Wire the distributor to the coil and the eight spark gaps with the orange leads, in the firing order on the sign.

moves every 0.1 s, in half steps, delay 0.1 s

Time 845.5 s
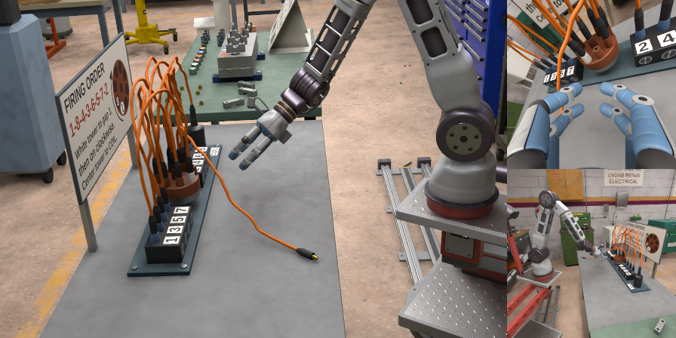C525 R485660602428561466499548588024t518480647i518520646m482520646r482480647e583546604

R548478429496510463500
R548480429496512468500
R547484425494514468500
R546486422492516469500
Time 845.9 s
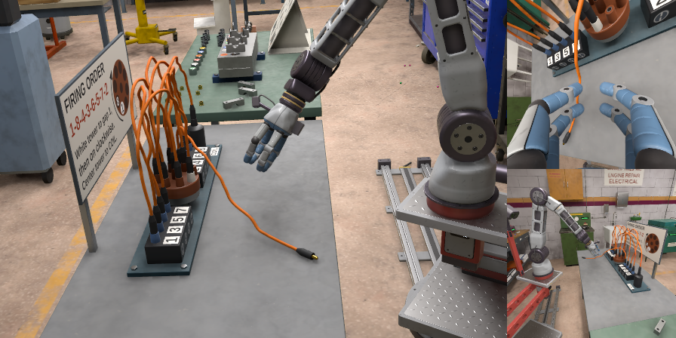C525 R496656588444577469518548586024t518480647i518520646m482520646r482480647e597542596

R541490421492518469500
R540492424491518467500
R537498427495520466500
R536502429501520464500
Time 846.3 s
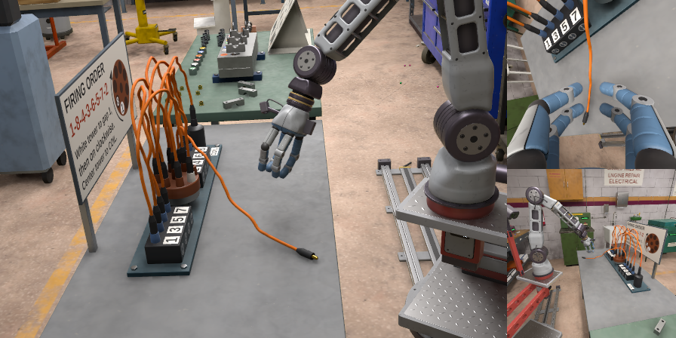C525 R505654572459586470539546580024t518480647i518520646m482520646r482480647e604540592

R533506428508522466500
R534510425515522468500
R537518420522522470500
R541528413530518475500
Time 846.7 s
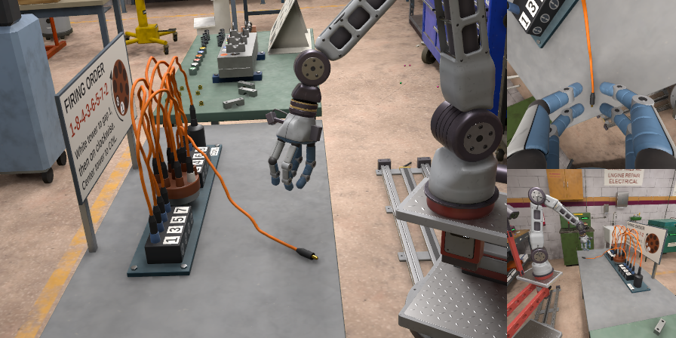C525 R513655557477595480560530574024t519480647i518520646m482520646r482480647e602541588

R540536411532510481500
R537540420523500486500
R530542437513494489500
R520538460508492491500
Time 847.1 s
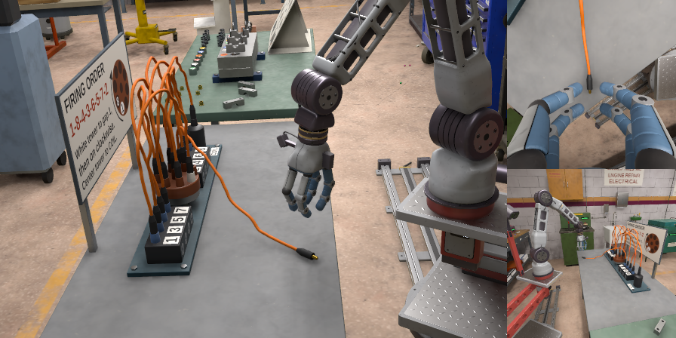C525 R522662540489599501568506573024t518480647i518520646m482520646r482480647e594543577

R511528477504494494500
R505514490
hold
hold
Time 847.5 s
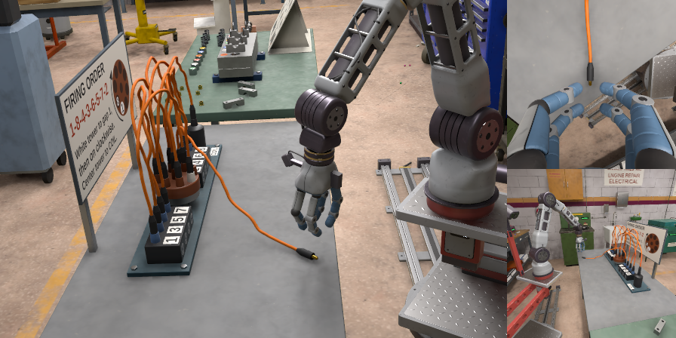C525 R525668534493600505565500576024t518480647i518520646m482520646r482480647e589545572

hold
R490516509497502499500
R480534517497502497500
R470554523496504495500
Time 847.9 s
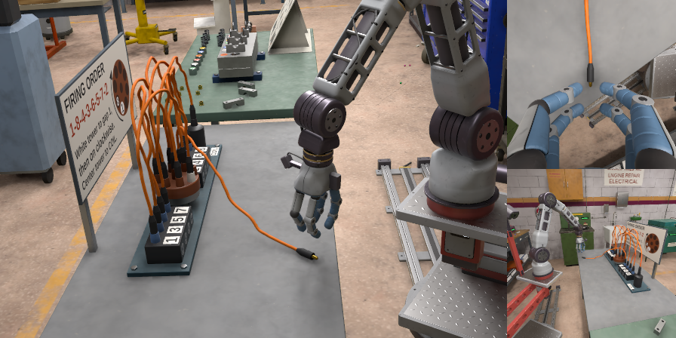C525 R524670535494600504565501576024t518480647i518520646m482520646r482480647e588546572

R470562523496504495500
R475562519496504495500
R485552513
R494538506
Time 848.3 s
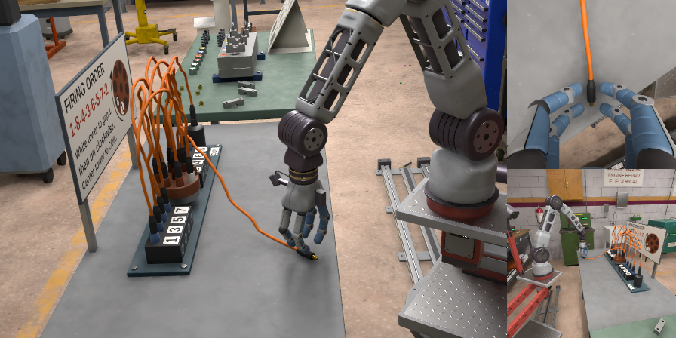C525 R519682539498600502567500574024t518480647i518520646m482520646r482480647e577550569

R498526501
R500518500
R500512500
hold
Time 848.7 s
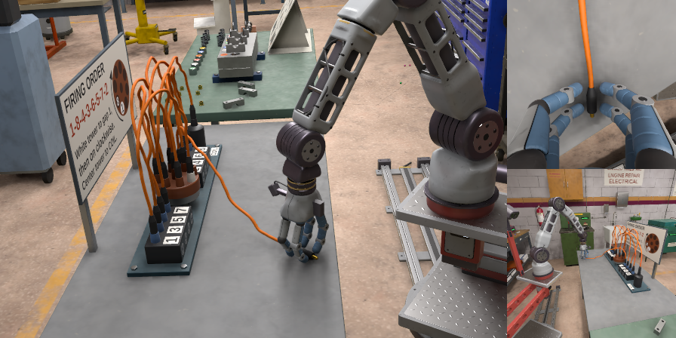C525 R518688540498600502567500574024t518480647i518520646m482520646r482480647e573553567

hold
hold
R499498503
R497494503501500502500
hold
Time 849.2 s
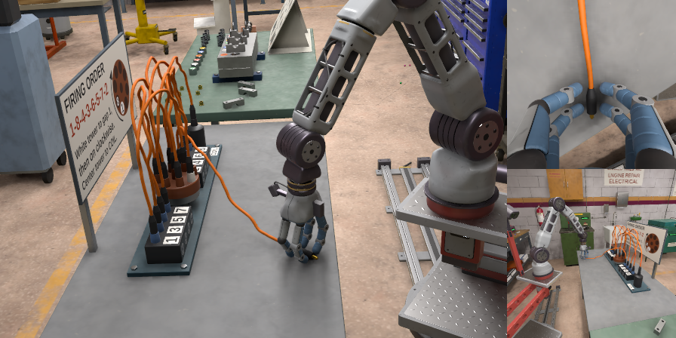C525 R518688540498600502567500574024t518480647i518520646m482520646r482480647e573553567

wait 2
Rt500503500i500498500m500497500r500504500
Rt500505500i500496500m500496500r500505500
Rm500496500r500505500
Rt500505500i500496500m500496500r500505500
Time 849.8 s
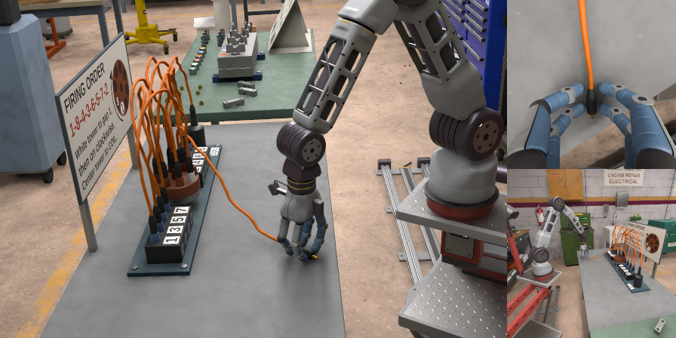C525 R518687540497600502567500574021t519482647i518519646m482518646r482482647e573553567

Rt500505500i500496500m500496500r500505500
Rt500505500m500496500r500505500
Rt500505500i500496501m500500501r500501500
Rt500505500i500496500m500501500r500500499
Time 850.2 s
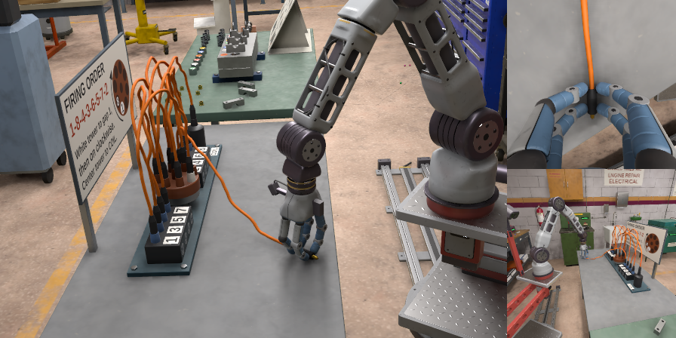C525 R518687540497600502567500574010t519488647i518514646m482515647r482486647e573553567

Rt500505500i500496500r500500499
Rt500505500i500495500
Rt500499500i500498500
Rt500506497i500490496m500489496r500510497
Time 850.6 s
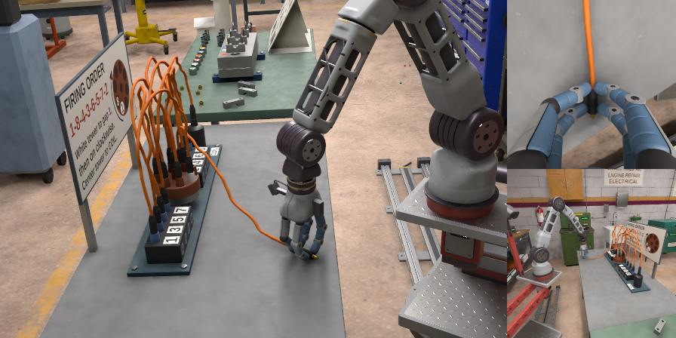C525 R518687540497600502567500574002t519493647i518512647m482516647r482486647e573553567

R499494503t500507497
R496482506497502505500
R486468515495500510500
R475460527493496517500
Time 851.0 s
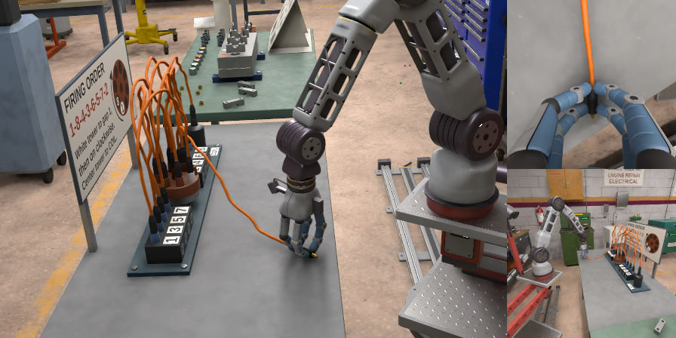C525 R517686540496600501568502574001t519493647i518510647m482515646r482488646e574552568

R461456542494486527500
R452456554496476537500
R447460562497468543500
R447464562501464546500
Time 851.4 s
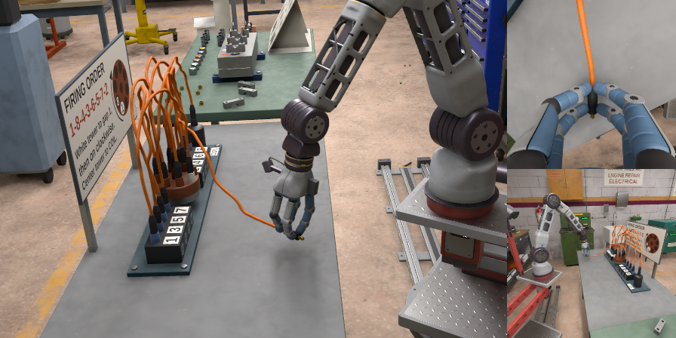C525 R509677548478597496559517579001t519493647i518510647m482515646r482488647e582547576

R447466562503464547500
R447466564507466546500
R445466569511468547500
R442466572511472547500
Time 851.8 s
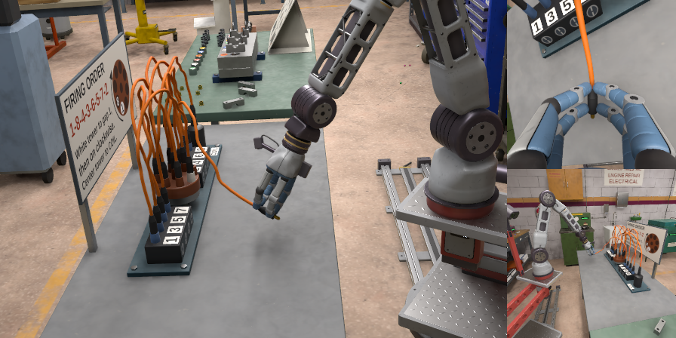C525 R497669561450586488529530591001t519493647i518510647m482515646r482488647e588544584

R439464575511476547500
R439464575513478546500
R441464576515482546500
R442464578514484548500
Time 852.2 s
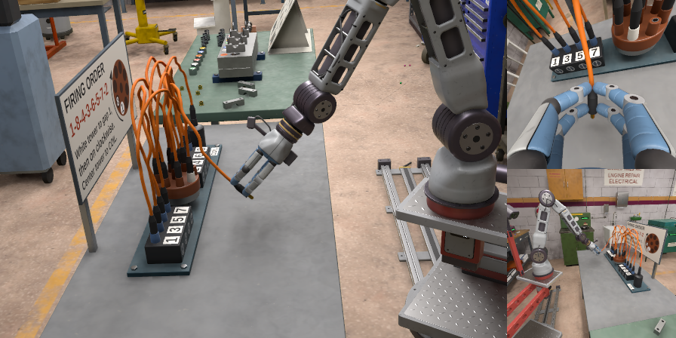C525 R484662575427566483501527596001t519493647i518510647m482515646r482488647e586544590

R444464578512484549500
R445466577510484549500
R449468574509484552500
R450470571507484554500
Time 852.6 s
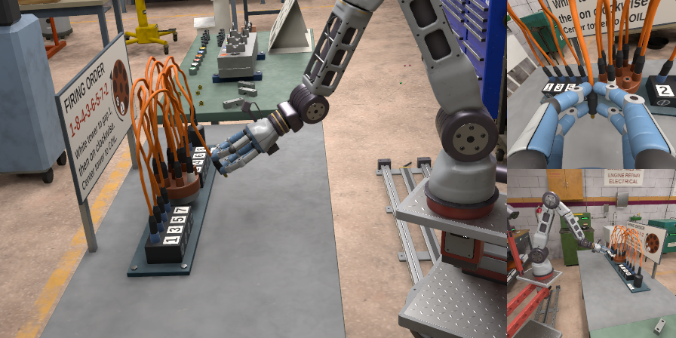C525 R472653591411540477482515597001t519493647i518510647m482515646r482488647e577548598

R454474566504486551500
R457480554502488544500
R459488537502492531500
R463498514501496516500
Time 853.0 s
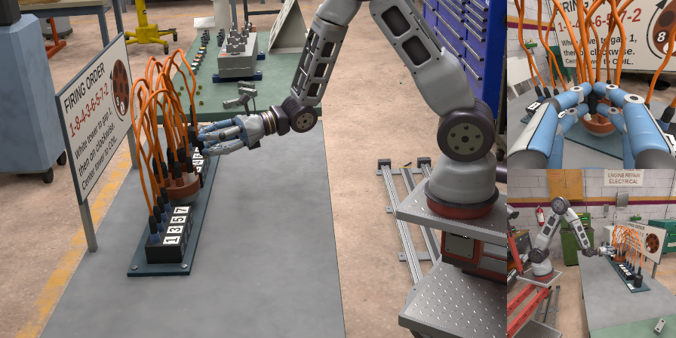C525 R462647604405509469469503595001t519493647i518510647m482515646r482488647e562558611

R473502501501498508500
R486504496
hold
hold
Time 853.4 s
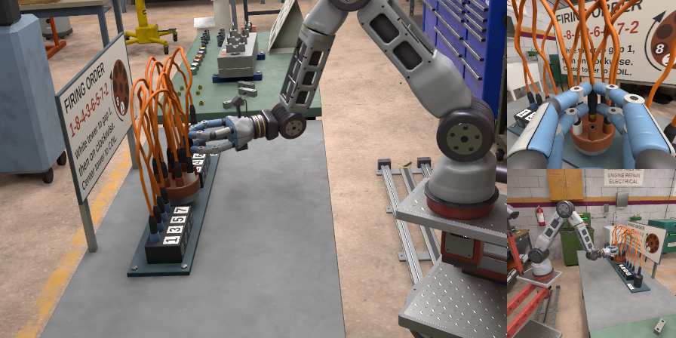C525 R456647606406501467467499594001t519493647i518510647m482515646r482488647e556562613

R500500500
R500504500502500499500
R500514500504498501500
R502520499506498500500
R502518499506500500500
